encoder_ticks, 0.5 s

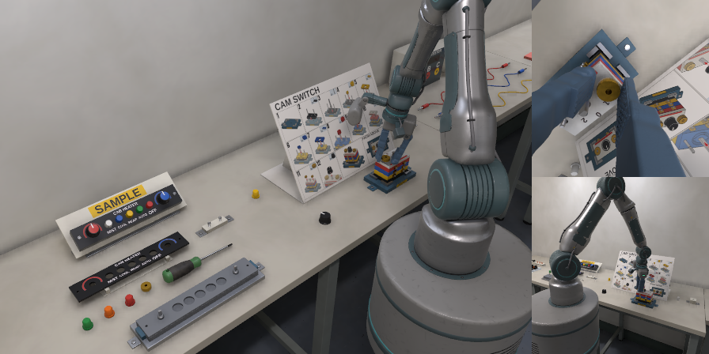R joints 27 28 124 17 26 5, 443 -175 93, 9 10 -99, 73 67 13, 29. Torso joints 169. Base. Camera -475 775 956, 69 -42 -59, -52 -86 0
2356,2368,3462,2238,2347,2110,29,169,0,0,2048

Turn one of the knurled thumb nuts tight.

2331,2355,3491,2095,2261,2924,19,169,0,0,2048
